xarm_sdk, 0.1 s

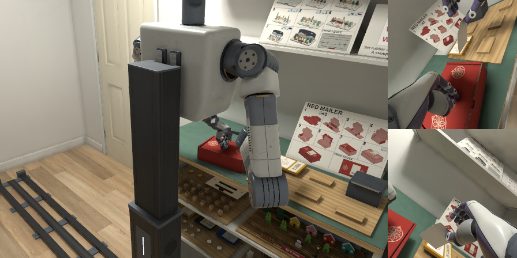R 408 -107 1052, 67 8 -74, 74 9 67, 31, tips 14 28 126, 21 75 121, 3 73 123, -13 73 122, -28 75 109. L 391 84 945, 1 0 -100, -84 55 -1, 0, tips 11 -42 121, 23 -49 125, 3 -51 125, -13 -51 121, -28 -53 109. Base. Camera -679 -656 1590, 69 60 -40, 67 -74 4
right.set_servo_cartesian([408.3, -106.8, 1052.2, 137.8, 0.0, 96.9])
right.set_gripper_position(276)
right.move_thumb(13.6, 28.1, 125.7)
right.move_index(20.8, 75.4, 121.3)
right.move_middle(2.8, 73.2, 122.7)
right.move_ring(-12.9, 73.1, 121.9)
right.move_little(-27.9, 75.1, 109.3)
left.set_servo_cartesian([390.9, 83.8, 945.1, -179.4, 0.3, -123.1])
left.set_gripper_position(0)
left.move_thumb(10.7, -42.2, 121.0)
left.move_index(22.6, -49.3, 125.1)
left.move_middle(2.6, -51.0, 125.0)
left.move_ring(-12.8, -50.9, 121.5)
left.move_little(-27.9, -52.8, 109.5)
base.move(0.0, 0.0, 0.0)

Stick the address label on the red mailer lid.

right.set_servo_cartesian([408.2, -106.4, 1052.3, 137.8, 0.0, 96.8])
right.set_gripper_position(179)
right.move_thumb(16.6, 42.1, 123.7)
right.move_middle(2.8, 73.3, 122.7)
right.move_ring(-12.9, 73.8, 121.8)
right.move_little(-27.8, 75.5, 109.3)
left.set_servo_cartesian([387.7, 85.1, 940.3, -180.0, 0.0, -123.1])
left.move_thumb(9.5, -40.5, 121.5)
left.move_index(22.6, -49.4, 125.2)
left.move_middle(2.6, -51.0, 125.8)
left.move_little(-27.8, -52.8, 109.5)
